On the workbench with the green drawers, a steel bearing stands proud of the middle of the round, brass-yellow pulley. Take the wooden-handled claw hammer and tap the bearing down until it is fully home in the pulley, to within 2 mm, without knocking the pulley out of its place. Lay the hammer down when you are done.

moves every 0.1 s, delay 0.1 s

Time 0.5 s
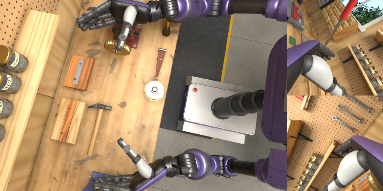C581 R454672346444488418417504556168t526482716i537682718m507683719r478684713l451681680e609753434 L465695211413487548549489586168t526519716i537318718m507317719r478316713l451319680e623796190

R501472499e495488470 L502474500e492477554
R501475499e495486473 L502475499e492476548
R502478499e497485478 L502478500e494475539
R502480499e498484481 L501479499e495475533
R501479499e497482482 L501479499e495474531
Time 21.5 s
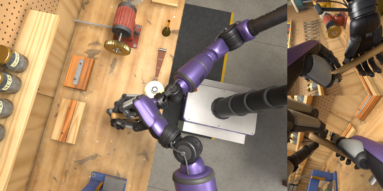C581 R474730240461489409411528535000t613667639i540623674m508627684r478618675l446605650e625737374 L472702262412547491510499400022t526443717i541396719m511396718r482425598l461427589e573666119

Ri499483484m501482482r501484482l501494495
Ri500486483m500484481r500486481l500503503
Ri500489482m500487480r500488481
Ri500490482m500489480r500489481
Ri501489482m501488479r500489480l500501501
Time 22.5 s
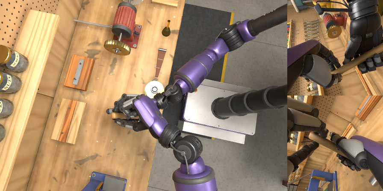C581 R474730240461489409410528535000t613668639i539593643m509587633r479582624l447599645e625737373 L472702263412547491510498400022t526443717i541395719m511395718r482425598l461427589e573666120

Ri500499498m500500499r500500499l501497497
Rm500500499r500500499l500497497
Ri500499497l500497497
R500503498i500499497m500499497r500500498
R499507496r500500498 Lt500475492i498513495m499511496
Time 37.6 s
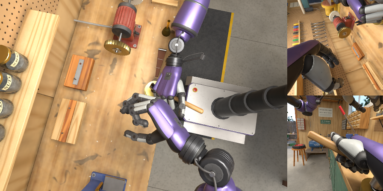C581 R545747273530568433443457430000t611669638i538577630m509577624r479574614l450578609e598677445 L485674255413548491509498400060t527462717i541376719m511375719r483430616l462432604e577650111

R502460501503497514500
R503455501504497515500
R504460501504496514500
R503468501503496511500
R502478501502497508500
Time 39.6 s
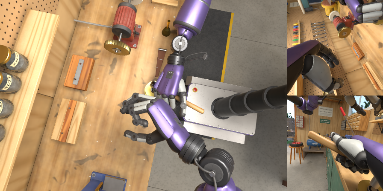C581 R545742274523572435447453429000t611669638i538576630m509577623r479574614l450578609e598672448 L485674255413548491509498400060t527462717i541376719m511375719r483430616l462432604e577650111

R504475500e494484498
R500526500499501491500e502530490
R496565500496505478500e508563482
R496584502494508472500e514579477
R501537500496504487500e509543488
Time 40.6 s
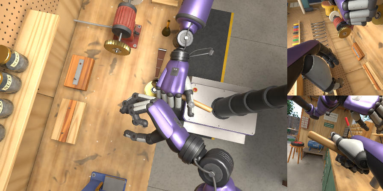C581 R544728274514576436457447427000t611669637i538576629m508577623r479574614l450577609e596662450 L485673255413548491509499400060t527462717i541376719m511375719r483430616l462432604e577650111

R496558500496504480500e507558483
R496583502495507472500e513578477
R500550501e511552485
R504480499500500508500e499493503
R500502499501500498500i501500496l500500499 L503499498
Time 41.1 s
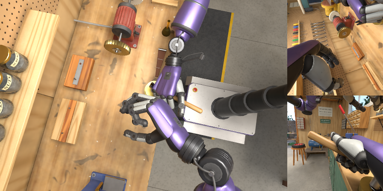C581 R545747274528569434443457430000t611669637i538575629m508576623r479573613l450577609e598677446 L484674255413548491509498400060t527462717i541376719m511375719r483430616l462432604e577651111

hold
hold
hold
R502498500500500501500
R502493500500500503500
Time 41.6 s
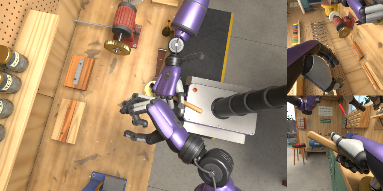C581 R544748274530569434443458430000t611669637i539575629m508576623r479573613l450577608e598677445 L484674255413548491509498400060t527462717i541376719m511375719r483430616l462432604e577651111

R502478500501499508500
R503464500502498513500
R504458500503497515500
R505462500503496514500
R503470499502496511500
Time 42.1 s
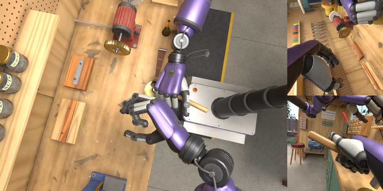C581 R545736274520573435451450429000t611669637i539575629m508576623r479573613l450577608e598670449 L485674255413548491509498400060t527462717i541376719m511375719r483430616l462432604e577650111

R502479500502497508500
R502489500
R501496500
hold
hold
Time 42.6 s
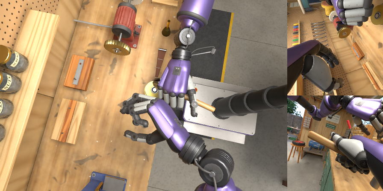C581 R545726274514576436459446426000t611669637i539575629m508576623r479573613l450577608e596661450 L485674255413548491509498400060t527462717i541376719m511375719r483430616l462432604e577651111

R501500500500500500500
R502502500
R500528501500503491500
R497561501498506479500e509557483
R496584501496508473500e515576477
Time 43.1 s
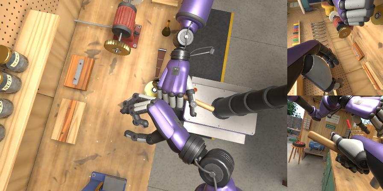C581 R545730274517574435455447428000t611669637i539575629m508576623r479573613l450577608e597665450 L485674255413548491509499400060t527462717i541376719m511375719r483430616l462432604e577650111

R500541501498505488500e509540488
R504468500502499512500e496481506
R500502499500500498500i500500496m500501496 L503499498
hold
hold
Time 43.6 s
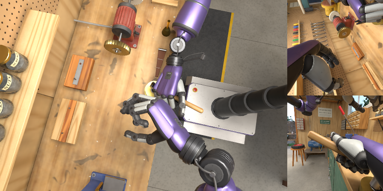C581 R545748274528568433442456431000t611669637i539575628m508576623r479573613l450577608e600681445 L485674255413548491509498400060t527462717i541376719m511375719r483430616l462432604e577651111

L502501500
R503499500
R503492500501500503500
R503477500502499508500
R503464500503497513500
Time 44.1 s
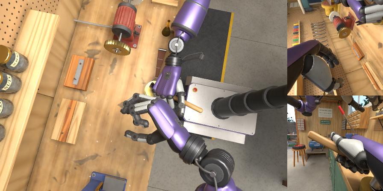C581 R545748274530568433442456431000t611669637i538574628m508576623r479573613l450577608e600681445 L485674255413548491509499400060t527462717i541376719m511375719r483430616l462432604e577651111

R504459500504497515500
R505463500503496514500
R504469500503496511500
R502479500502497507500
hold
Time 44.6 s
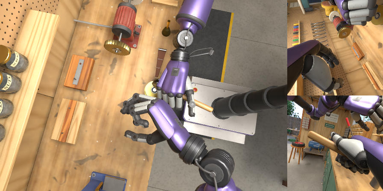C581 R545731274516574435456447428000t611669637i538574628m508576623r479573613l450577608e597665450 L485674255413548491509499400060t527462717i541376719m511375719r483430616l462432604e577651111

hold
R501500500
L501500500
hold
R501503500501500500500
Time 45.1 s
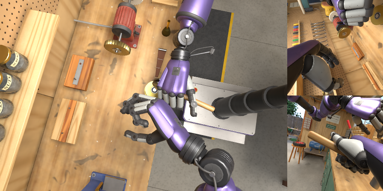C581 R545727274515575436459446427000t611669637i538574628m508576623r479573613l450577608e597664450 L485674255413548491509498400060t527462717i541376719m511375719r483430616l462432604e577651111

R499531501500503490500
R498564501498507478500e510557483
R497581501497508474500e515573478
R501531501499504491500e507533490
R504461500502499515500l500500499e493473508
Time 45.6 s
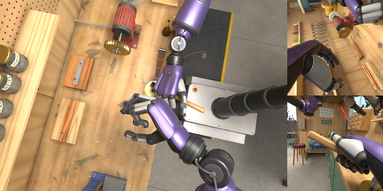C581 R545748274531567433442457431000t611669637i538574628m508576622r479573613l450577608e600682445 L485674255413548491509498400060t527462717i541376719m511375719r483430616l462432604e577651111

R505425498501494523500i500501496e492457513
R506436499503494520500e489457507
R504470500e492477500
Re498505495
Re500513495
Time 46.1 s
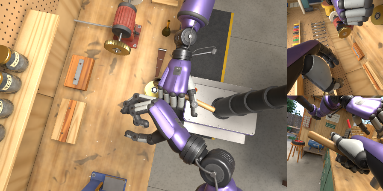C581 R545726274513577437459446426000t611669637i538574628m508576623r479573613l450577608e597662451 L485674255413548491509499400060t527462717i541376719m511375719r483430616l462432604e577651111

Re500510496
Re499506496
Re498502496
R501499500501500501500e497500496
R501500501e497502495
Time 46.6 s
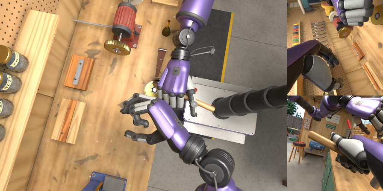C581 R545727274515575436459446427000t611669637i538574628m508576623r479573613l450577608e597665451 L485674255413548491509498400060t527462717i541376719m511375719r483430616l462432604e577651111

R500524501500502492500e501521491
R498558500498506480500e506547483
R497583501497508473500e512567477
R499545501498505487500e508540487
R503474500502500511500e496483505
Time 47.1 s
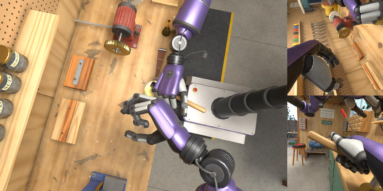C581 R545742274527570434446454429000t611669637i538574628m508576622r479573613l450577608e600681445 L485674255413548491509499400060t527462717i541376719m511375719r483430616l462432604e577651111

R500502500500500498500m501501496l500500499 L504499498
Ri501500496
hold
L500501500
hold
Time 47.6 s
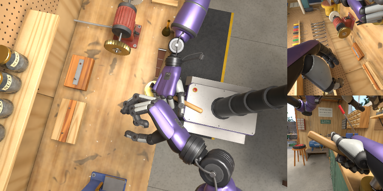C581 R545748274530568433442457430000t611670637i538574628m509576622r479573613l450576608e600682445 L485674255413548491509498400060t527462717i541376719m511375719r483430616l462432604e577651111

R502493500500500502500
R502478500501499507500
R502464500502498512500
R502457500503497515500
R503461500504497515500
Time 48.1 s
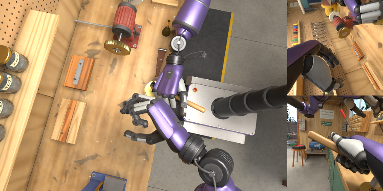C581 R545741274525570433447452430000t611670637i539574628m509576622r479573613l450576608e600678447 L485674255413548491509498400060t527462717i541376719m511375719r483430616l462432604e577651111

R502468500503497512500
R502478500502497508500
R501489500
R501497500
hold
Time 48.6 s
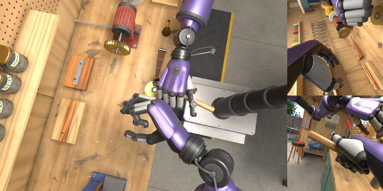C581 R545726274514576436458446427000t611670637i539574628m509576622r479573613l450576608e597664451 L485674255413548491509498400060t527462717i541376719m511375719r483430616l462432604e577651111

hold
R497502493499502499500
R493505484498504497500
R488510473497505495500
R482512465496506495500
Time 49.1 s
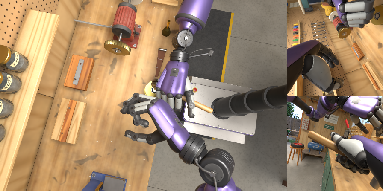C581 R543728271516573434455445429000t611670637i539574628m509576622r479573613l450576608e597668448 L485674255413548491509498400060t527462717i541376719m511375719r483430616l462432604e577651111

R480515461495507494500
R479515459494509494500
R479515459494511494500
R479515460494511494500
R478514463493512494500
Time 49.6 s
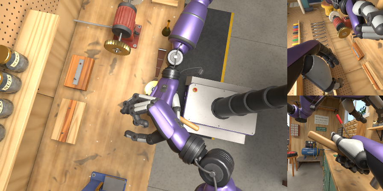C581 R533734252519564425442446439000t611670637i539574628m509576622r479573613l450576608e593687429 L485674255413548491509498400060t527462717i541376719m511375719r483430616l462432604e577651111

R477513467492514493500
R477512470492514492500
R477511472492514492500
R478507478492514492500
R480504484492514492500
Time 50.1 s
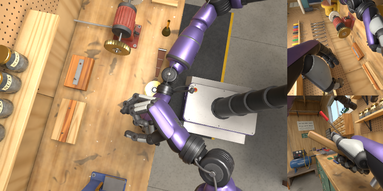C581 R518741231515547413422451461000t611670637i539574628m509576622r479573613l450576608e599709407 L485674255413548491510498400060t527462717i541376719m511375719r483430616l462432604e577651111

R482499491492514492500
R484497495493514491500
R483496497493514491500
R483495498492513491500
R483495501492512491500
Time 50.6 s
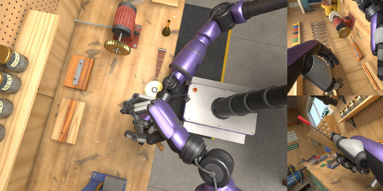C581 R508740226504532405409461483000t611670637i539574628m509576622r479573613l450576608e610725394 L485674255413548491509498400060t527462717i541376719m511375719r483430616l462432604e577651111

R483493504492512491500
R483494505492512490500
R483494504491512490500
R483496506491512490500
R484497507491512491500e517513468
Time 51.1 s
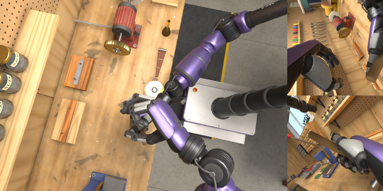C581 R496736227490517402403479506000t611670637i539574628m509576622r479573613l450576608e620735384 L485674255413548491509498400060t527462717i541376719m511375719r483430616l462432604e577651111

R483498509490512491500e516511469
R482499509490512490500e514509467
R482500510490512490500e512507468
R483500510490511491500i500501496e511505469
R483501512491511491500e509503471
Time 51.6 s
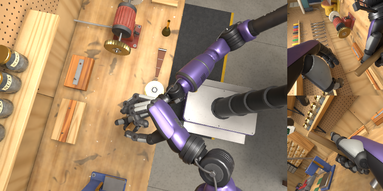C581 R485734232473505404404501527000t611670637i539573627m509576622r479573613l450576608e628740374 L485674255413548491509498400060t527462717i541376719m511375719r483430616l462432604e577651111

R484501512491511492500e506501473 L502501501
R487500510492510494500e501498479 L501508502500500501500
R489500508494508495500e497497484 L500516505500500502500
R492501506495506496500e497497485 L499527509500500503500
R494501504496505498500e497497487 L499534511500500503500
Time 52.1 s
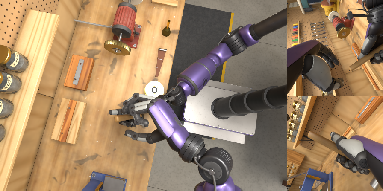C581 R476734239458497409411521541000t611670637i538574627m509576622r479573613l450576608e630741368 L485676255413548491510498400060t527462717i541376719m511375719r483430616l462432604e577653112

Re497497488 L499539513500500504500
L498540513500500504500
L491537510500500504500
L484532505500500503500
L481523502
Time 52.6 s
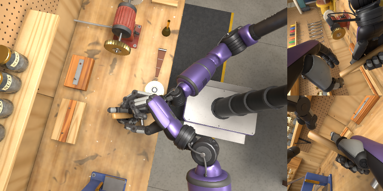C581 R473734241453497412414527544000t611670637i538574627m509576622r479573613l450576608e629740367 L482695262410542490511500401060t527462717i541376719m511375719r483430616l462432604e575667117

L480515499
L484509498
L489506498
L495503498
hold
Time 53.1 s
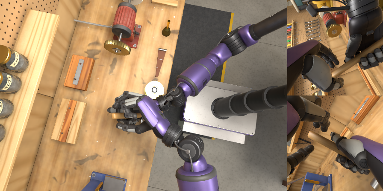C581 R473734241453497412414527544000t611670637i538574627m509576622r479573613l450576608e629740367 L472703262409541490511500401060t527462717i541376719m511375719r483430616l462432604e574671119

hold
hold
hold
hold
Lt500496500i500503500m500505500
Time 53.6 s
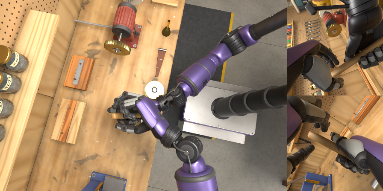C581 R473734241453497412414527544000t611670637i538574627m509576622r479573613l450576608e629740367 L471703262409541490511500401060t527462717i541376719m511375719r483430616l462432604e575671119

hold
Lt500496500i500503500m500505500
Lt499497500i500503500m500505500
Lt499497500i500503500m500505500
Lt500497500i500503500m500505500
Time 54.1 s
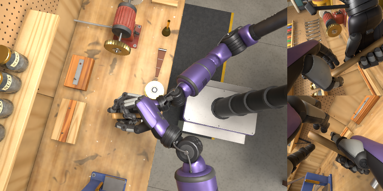C581 R473734241453497412414527544000t611670637i538574627m509576622r479573613l450576608e629740367 L471703262409541490511500401051t527457717i541379719m511382719r483430616l462432604e575671119

Lt500496500i500503500m500505500
Li500503500m500505500
Lt500496500i500503500m500505500
Lt500496500i500503500m500505500
Lt500496500i500503500m500505500
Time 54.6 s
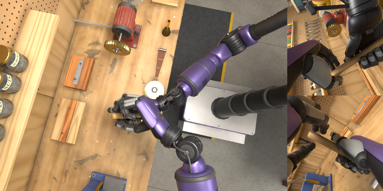C581 R473734241453497412414527544000t611670637i538574627m509576622r479573613l450576608e629740367 L471703262409541490511500401039t526452717i541384719m511390719r483430616l462432604e575671119

Lt500496500i500503500m500501500
R501499501498501502500 Lt500496500i500503500m500499499
Lt500496500i500503500m500499499
R501500500 Lt500496500i500503500
Lt500496500i500503500m500499500
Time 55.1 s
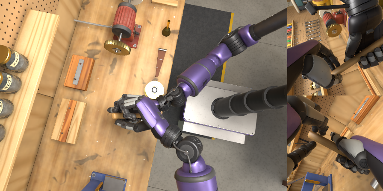C581 R473734241453496412414527544000t611670637i538574627m509576622r479573613l450576608e629740367 L471703262409541490511500401029t527446717i541389719m511391719r483430616l462432604e575671119

Lt499496500i500503500
Lt499501500i500499500
Lt501490497i500504499m499506498r500500497l501499498
Lt502478493i499510497m499511496r500500495l501499495
Lt503469489i498515495m499515494r500500495
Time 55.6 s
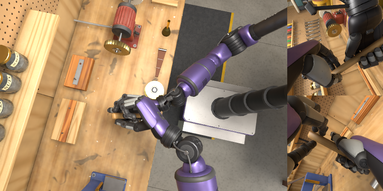C581 R473734241453496412414527544000t611670637i538574627m509575622r479573613l450576608e629740367 L471703262409541490511500401026t527443717i541391719m511391719r483430615l463432604e575671119

Lt503471490r500500495l501499496
Lt503471490r500499495l501499496
Li498514496r500499495l501499496
Lr500499495l501499496
Lr500499495l500499496
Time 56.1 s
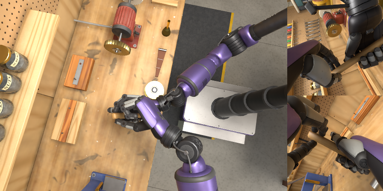C581 R473734241453496412414527544000t611670637i538574627m509576622r479573613l450576608e629741367 L471703262409541490511500401022t527441717i541392719m511393718r483429608l463430596e575670119

hold
R501499500501500501500 Lr499499496l500499497
Lr499498496l500499497
hold
hold
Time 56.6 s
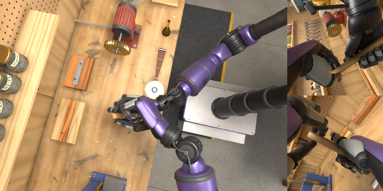C581 R473734241453497412414526544000t611670637i538574627m509576622r479573613l450576608e629740367 L471703262409541490511500401022t527441717i541393719m511393718r483428600l462428590e575670119

Lr499497499l500499499
L501501500
hold
R502499500501500501500 Lr500499500
Lr501499500
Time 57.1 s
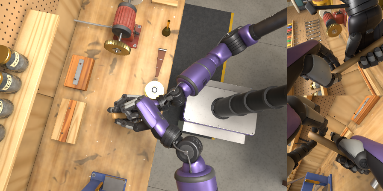C581 R473734241453497412414526544000t611670637i538574627m509576622r479573613l450576608e629740367 L471703262409541490511500401022t527441717i541393719m511393718r482425598l461427589e575671119

R501499500 Lr501500499l499500500
hold
R502499500
Ll501500500
hold
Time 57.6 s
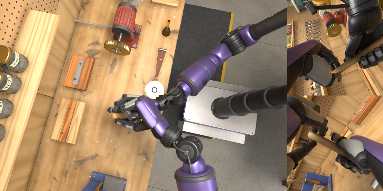C581 R473734241454496411414526544000t611670637i538574627m509576622r479573613l450576608e629740368 L471703262409541490511500401022t527441717i541393719m511393718r483425598l460427589e575671119

hold
R501500500500500500500r500501497 Lr501500500l499500500
Ri500506511m500502510r500501509l500502507 Li497515495r499500500l501500500
Ri500528534m500529551r500525550l499512532 Lr499500500l501500500
Ri502554547m500555565r498558568l496534546
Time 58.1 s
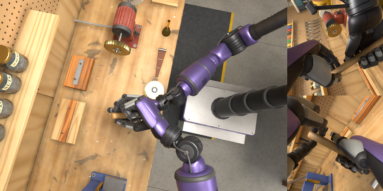C581 R473734241454496411414527543000t611669638i538574630m509576624r479573615l450577610e629740368 L471703262409541490511500401022t527441717i541393719m511393718r483425598l460427588e575671119

Ri502551538m500563551r498559552l494541538
Rm500541520r498537519l496530517
Rt501499501i501517507m500519506r499513504
Rm500507502l500503501
hold
